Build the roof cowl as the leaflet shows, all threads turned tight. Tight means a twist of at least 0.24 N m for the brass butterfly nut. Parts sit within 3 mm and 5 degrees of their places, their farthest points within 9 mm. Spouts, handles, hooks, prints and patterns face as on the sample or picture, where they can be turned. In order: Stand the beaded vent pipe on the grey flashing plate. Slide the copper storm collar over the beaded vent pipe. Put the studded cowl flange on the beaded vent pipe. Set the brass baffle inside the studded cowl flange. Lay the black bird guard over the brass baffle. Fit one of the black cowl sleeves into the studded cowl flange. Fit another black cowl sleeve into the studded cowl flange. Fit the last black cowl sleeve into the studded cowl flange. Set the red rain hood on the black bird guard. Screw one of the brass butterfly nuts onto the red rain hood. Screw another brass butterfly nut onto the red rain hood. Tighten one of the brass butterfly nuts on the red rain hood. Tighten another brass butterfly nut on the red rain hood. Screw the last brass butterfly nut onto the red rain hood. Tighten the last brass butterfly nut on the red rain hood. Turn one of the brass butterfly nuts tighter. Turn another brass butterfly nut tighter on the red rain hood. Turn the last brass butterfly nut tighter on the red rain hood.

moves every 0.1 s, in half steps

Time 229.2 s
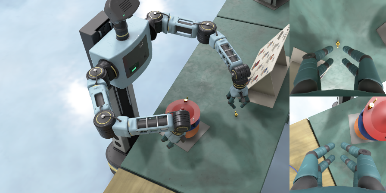C547 R490819470477594526575500566013t518486631i519515631m481515631r481485631e426774465 L574847538500600500400500495022t519520631i519481631m481481631r481519631e542784608

L498514502
L498526502
L498534502
L498536500
L498534500
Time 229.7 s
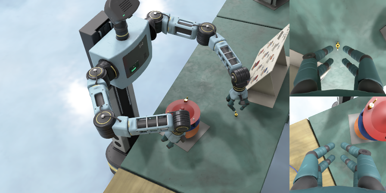C547 R490819470477594526575500566013t518486631i519515631m481515631r481485631e426774465 L574852538500600500400500495022t519520631i519481631m481481631r481519631e541787607

L498522502
hold
hold
hold
L498506502
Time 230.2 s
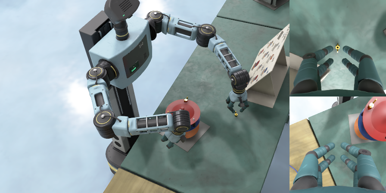C547 R490819470477594526575500566013t518486631i519515631m481515631r481485631e426774465 L574855537500600500400500495022t519520631i519481631m481481631r481519631e541788606

L500516502
L500532502
L500544502
L498548502
L500542502
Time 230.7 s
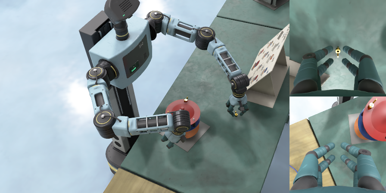C547 R490819470477594526575500566013t518486631i519515631m481515631r481485631e426774465 L574863537500600500400500495022t519520631i519481631m481481631r481519631e540791604

L498530504
L498516502
hold
hold
hold
Lt500495500i500505500m500505500r500495500
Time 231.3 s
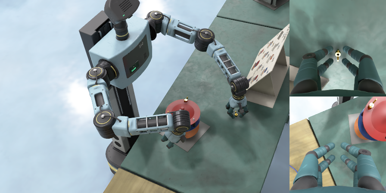C547 R490819470477594526575500566013t518486631i519515631m481515631r481485631e426774465 L574866537500600500400500495022t519519631i519481631m481481631r481519631e539793603

hold
Lt500495500i500505500m500505500r500494500
Lt500495500i500505500m500505500r500494500
Lt500495500i500505500m500505500r500495500
Lt500495500i500505500m500505500r500494500
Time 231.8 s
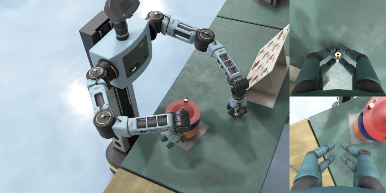C547 R490819470477594526575500566013t518486631i519515631m481515631r481485631e426774465 L574866537500600500400500495006t519511631i519489631m481489631r481511631e539793603

Lt500495500i500505500m500505500r500494500
Lt500495500i500505500m500505500r500494500
Lt500495500i500505500m500505500
Lt500498499i500505498m500505498r500495498
Lt500495497i500510495m500509495r500490495
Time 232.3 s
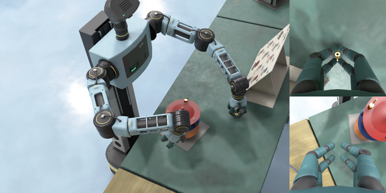C547 R490819470477594526575500566013t518486631i519515631m481515631r481485631e426774465 L574866537500600500400500495000t519507632i519492632m481492632r481507632e539793603

Li500511494m500510494r500489494
Lt500494497i500509495m500509495r500490495
Lr500491495
Li500508496
L498488504
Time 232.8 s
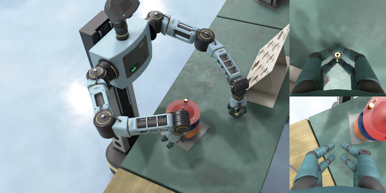C547 R490819470477594526575500566013t518486631i519515631m481515631r481485631e426774465 L574866537500600500400500495000t519507631i519493631m481492631r481506631e539793603

L498474504500498500500
L494456501500490500500
L488442497500478500500
L479438492500460500500
L469440487500442500500
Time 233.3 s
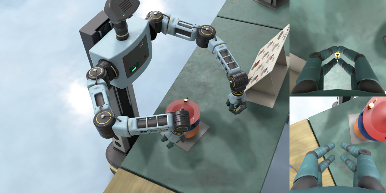C547 R490819470477594526575500566013t518486631i519515631m481515631r481485631e426774465 L572856536500600500402500479000t519507631i519493631m481492631r481506631e541789606

L462448482500424500500
L456458479500412500500
L452462477500406500500
L452466477500404500500
L450466477500404500500
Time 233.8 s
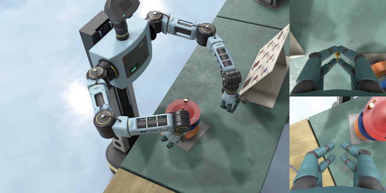C547 R490819470477594526575500566013t518486631i519515631m481515631r481485631e426774465 L563847531500600500435500424000t519507631i519493631m481492631r481506631e541786605

L452466479500404500500
L452466479500404500500
L452466479498402500500
L452466477498402500500
L452466477500402500500
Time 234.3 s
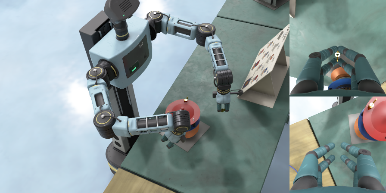C547 R490819470477594526575500566013t518486631i519515631m481515631r481485631e426774465 L553840526501600500501500400000t519507631i519493631m481492631r481506631e540784603

L452466477500404502500
L452466479500404502500
L452466477500404500500
L452466479500404500500
L452466477500404500500
